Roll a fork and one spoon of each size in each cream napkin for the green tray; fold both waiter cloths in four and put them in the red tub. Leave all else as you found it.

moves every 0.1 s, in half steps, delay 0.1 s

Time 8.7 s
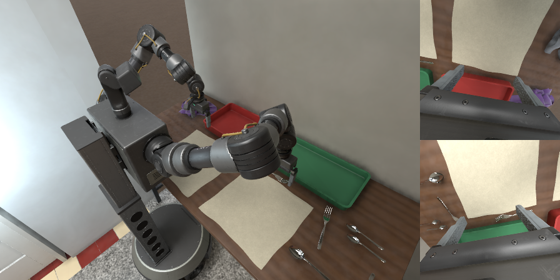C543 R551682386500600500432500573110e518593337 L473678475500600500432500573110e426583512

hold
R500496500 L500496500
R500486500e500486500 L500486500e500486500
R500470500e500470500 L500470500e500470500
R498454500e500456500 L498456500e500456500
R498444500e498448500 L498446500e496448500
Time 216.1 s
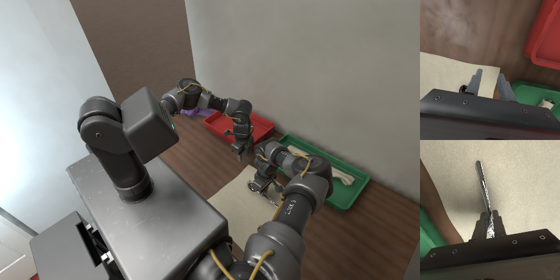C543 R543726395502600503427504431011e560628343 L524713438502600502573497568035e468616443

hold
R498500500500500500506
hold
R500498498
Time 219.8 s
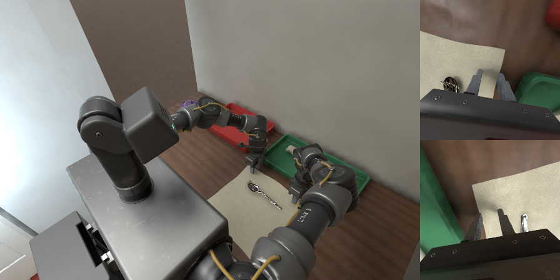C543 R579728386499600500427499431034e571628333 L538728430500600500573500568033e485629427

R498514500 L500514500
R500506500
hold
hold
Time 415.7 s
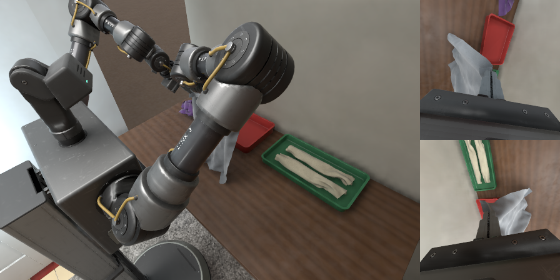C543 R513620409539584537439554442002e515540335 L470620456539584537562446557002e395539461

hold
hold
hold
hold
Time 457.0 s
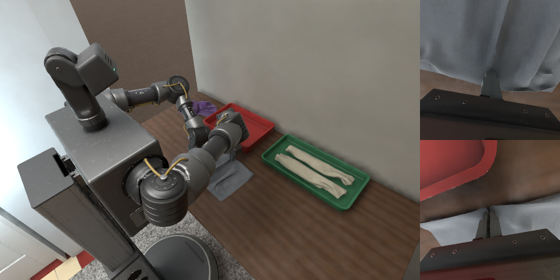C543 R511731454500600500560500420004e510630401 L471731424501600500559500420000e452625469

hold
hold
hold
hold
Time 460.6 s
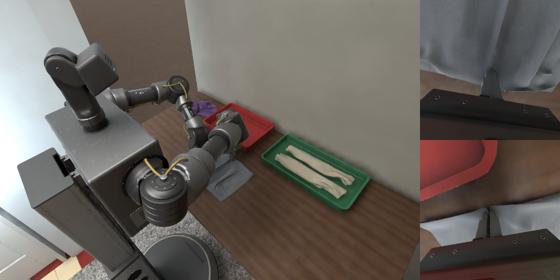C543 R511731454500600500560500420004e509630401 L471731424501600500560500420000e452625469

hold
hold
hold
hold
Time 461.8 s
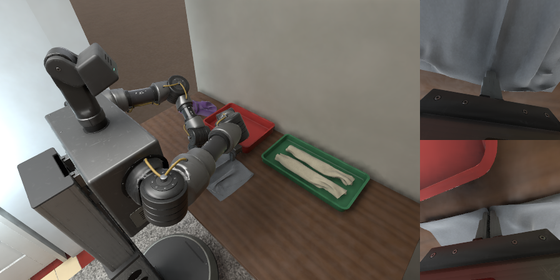C543 R511731454500600500560500420004e509630401 L471731424501600500560500420000e452625469

hold
hold
hold
hold
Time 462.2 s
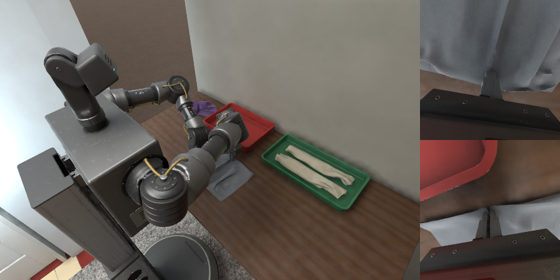C543 R511731454500600500560500420004e509630401 L471731424501600500560500420000e452625469

hold
R500502500 L500504502
R500498502 L500500502
R500492502 L500492502
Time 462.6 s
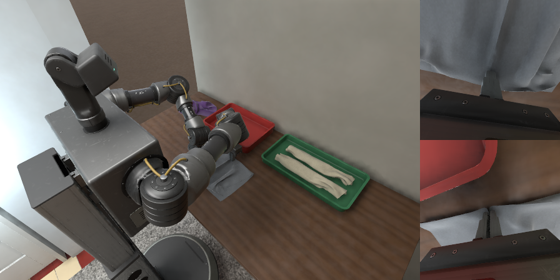C543 R511731454500600500560500420004e509630401 L471731424501600500560500420000e452625469

R500484502 L500484500
R502476500 L500478500
R502474498 L500474498
R500474498 L500474500
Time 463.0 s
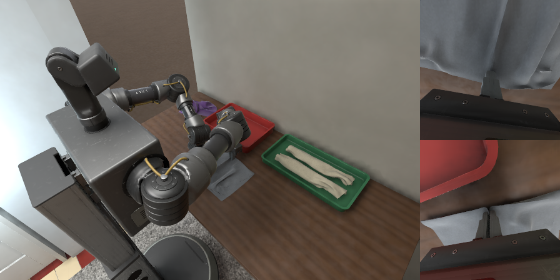C543 R511729455500600500560500420004e511628401 L471729424501600500560500420000e452623470

R500480500 L500480500
hold
R500496500
hold
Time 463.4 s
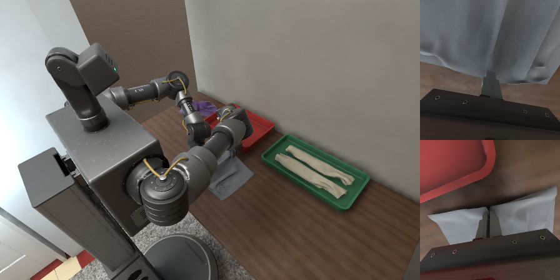C543 R511725454500600501560500420004e513625400 L471725424501600500560500420000e452620470

R500500500 L500500500500500500513
R500500498 L500498500
R500498498 L500498500500500500527
R500496500 L502496502
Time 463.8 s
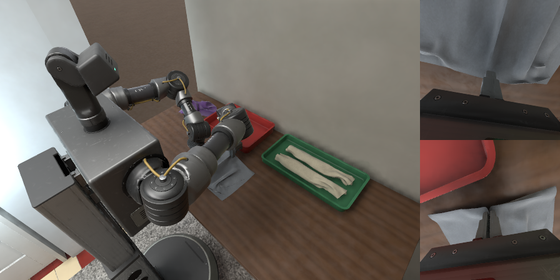C543 R511725454500600500560500420004e513625400 L471725424500600500560500420005e452620470

R500494500 L504496502500500500521
R500494500 L504494504
R500492498 L504494504500500500512
R500494498 L502494504
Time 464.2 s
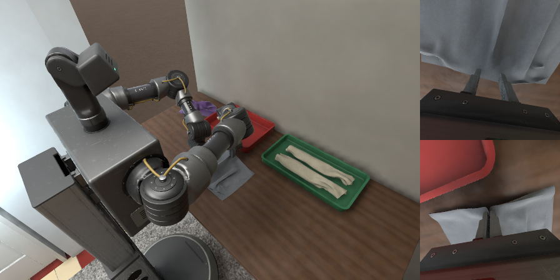C543 R511724454500600500560500420004e513624400 L472724425500600500560500420040e452620470

R500492500 L502494502
L502500502
R498496500 L502506502
L502516502
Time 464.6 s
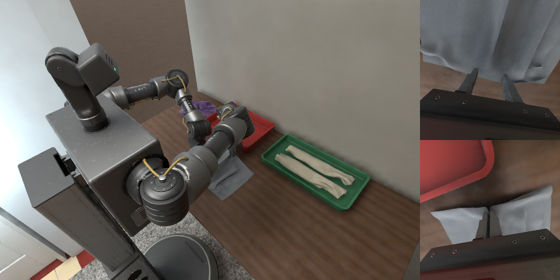C543 R511723454500600500560500420004e514623400 L473723425501600500560500420052e452619471

L500520500
L500524500
L502524502
L502522502
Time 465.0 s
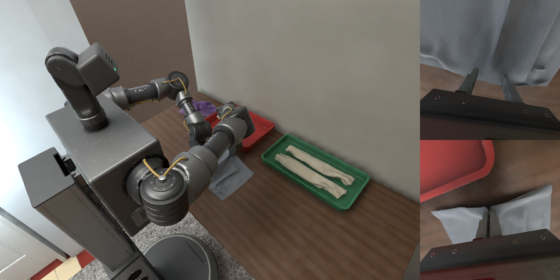C543 R511723454500600500560500420004e514623400 L473726425500600500560500420052e452622470

L500518500
L500512500
hold
hold
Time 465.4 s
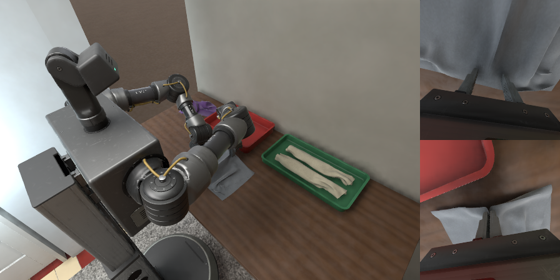C543 R511723454500600500560500420004e514623400 L473730426500600500560500420052e452624470

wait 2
L500502500
L500506500
L500508500
L500508500
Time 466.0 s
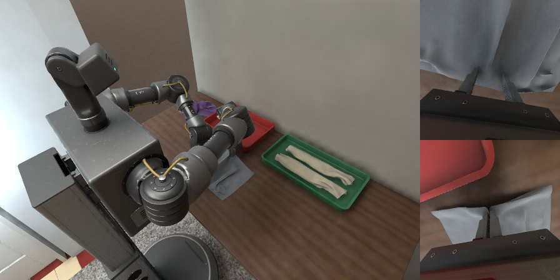C543 R511723454500600500560500420004e514623400 L473731426500600500560500420052e451625470

L500506500
L500508498
hold
L500506500500500500493
hold
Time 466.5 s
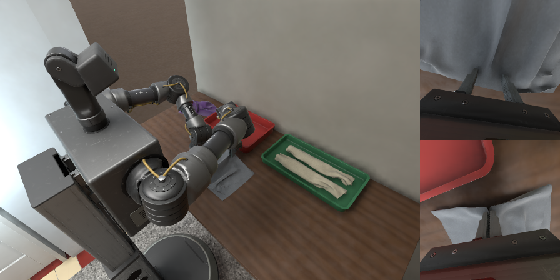C543 R511722454500600500560500420004e514623400 L473731426500600500560500420052e452625470

L500506500500500500493
hold
L500506500500500500495
hold
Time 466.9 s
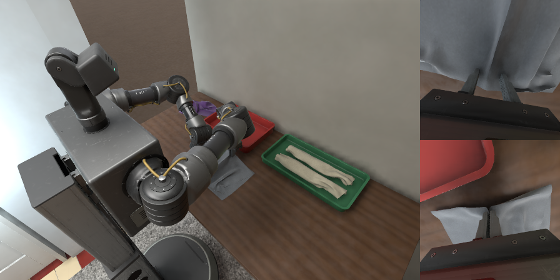C543 R511723454500600500560500420004e514623400 L473731426500600500559500420045e452625470

hold
hold
L500504500500500500494
hold
L500506500
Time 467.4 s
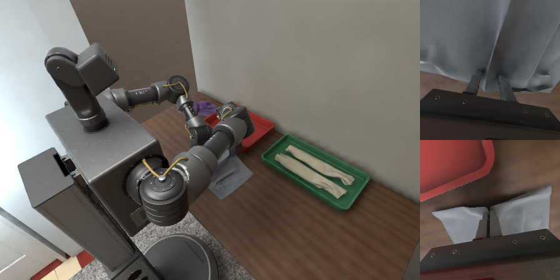C543 R511723454500600500560500420004e514623400 L473731426500600500559500420035e452625470

hold
L498506500500500500494
hold
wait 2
L500506500500500500495
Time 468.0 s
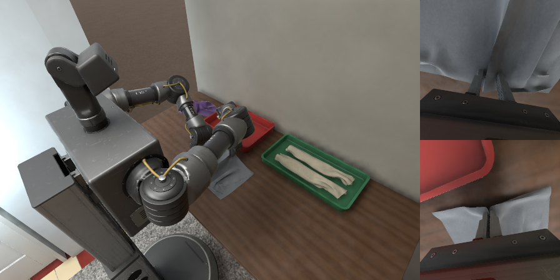C543 R511723454500600500560500420004e514623400 L473731426500600500559500420030e452625470

hold
hold
hold
L500506500500500500494
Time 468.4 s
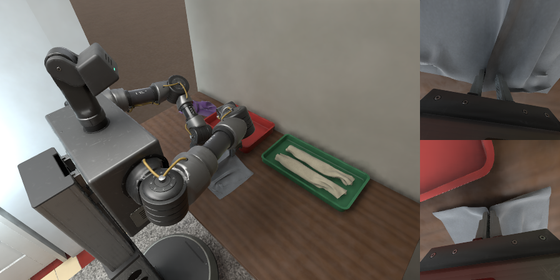C543 R511722454500600500560500420004e514623400 L473731426500600500559500420025e452625470

hold
L500506502500500500493
hold
L498506502500500500494
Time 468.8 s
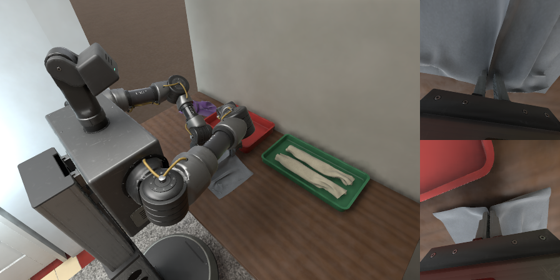C543 R511722454500600500560500420004e514623400 L473731425500600499559500420015e452625470

hold
L498508502502500500494
hold
L498508504502500500495
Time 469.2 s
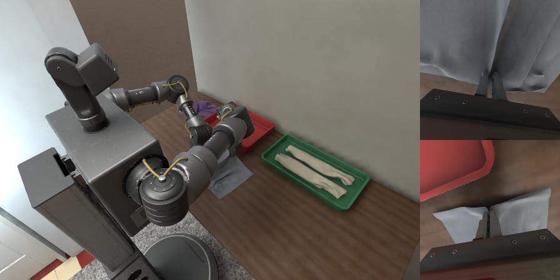C543 R511722454500600500560500420004e514623400 L474731425500600499559499420010e451625470

L498508504500500502495
L498508504500500502495
hold
L498506504
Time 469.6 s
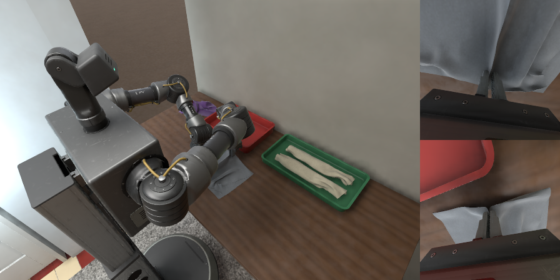C543 R511722454500600500560500420004e514623400 L474731425500600499559499420008e451625470

hold
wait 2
L498504502
R502498502 L498500502
R502496502 L498490502502500500500
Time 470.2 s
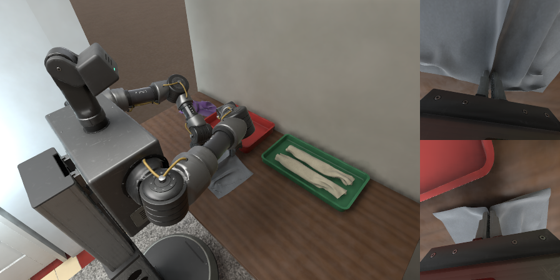C543 R511722454500600500560500420004e514623400 L473730425500600499559499420007e451625470

R500494502 L498482502
R500494500 L498474502
R500492498 L498470500502500500500
R500490498 L500468500
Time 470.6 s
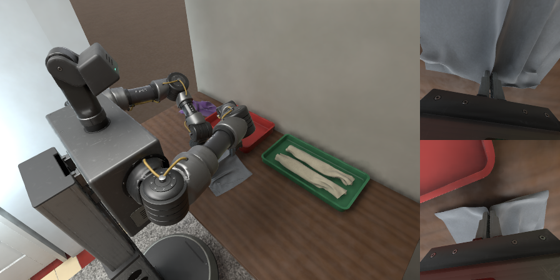C543 R511721454500600500560500420004e514622400 L473727426500600500559500420004e452622470

R500486500 L500466498502500500490
R500478502 L500464500
R500470500 L500462500
R500464500 L500460500
